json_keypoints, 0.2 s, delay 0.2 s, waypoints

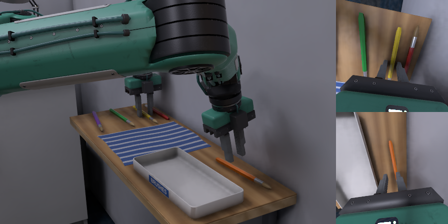R 647 -347 62, 21 -3 -98, 97 -12 21, 24. L 752 149 13, 2 0 -100, 98 -21 2, 27. Base. Camera -39 -978 477, 59 74 -32, 78 -63 -3
{"right": {"points": [622.4, -343.6, 179.7, 626.1, -344.1, 57.8, 668.9, -349.2, 67.1]}, "left": {"points": [749.6, 149.4, 133.0, 774.4, 144.3, 13.4, 728.6, 154.3, 12.6]}, "base": [0.0, 0.0, 0.000]}

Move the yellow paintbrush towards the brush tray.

{"right": {"points": [622.2, -344.1, 179.4, 625.8, -344.6, 57.5, 668.6, -349.7, 66.7]}, "left": {"points": [749.4, 150.1, 132.8, 764.8, 147.0, 13.0, 737.6, 153.2, 12.6]}, "base": [-0.7, 0.4, 0.000]}
